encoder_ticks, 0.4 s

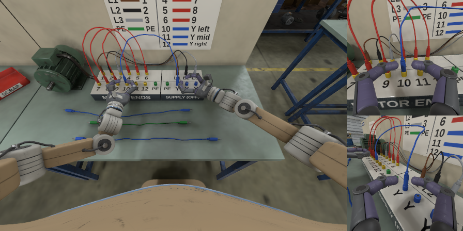R joints 40 21 -58 66 -5 17 129, 578 -41 112, 62 78 -6, 78 -62 4, 24, tips 0 -21 130, 0 19 131. L joints 34 28 -81 83 61 -25 128, 571 228 113, 100 -1 -1, -1 -100 -2, 24, tips 0 20 130, 0 -20 130. Torso joints 505. Base. Head 0 57. Camera 90 0 561, 54 0 -84, 0 -100 0
2502,2288,1384,2794,1995,2244,3518,24,0,-21,130,0,19,131,2430,2371,1121,2997,2740,1762,3506,24,0,20,130,0,-20,130,505,0,0,2048,2047,2699

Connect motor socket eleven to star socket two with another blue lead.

2625,2334,1306,2700,1830,2444,3517,23,0,-20,130,0,20,131,2496,2589,1059,3077,2514,1995,3620,23,0,20,130,0,-19,130,505,0,0,2048,2048,2699
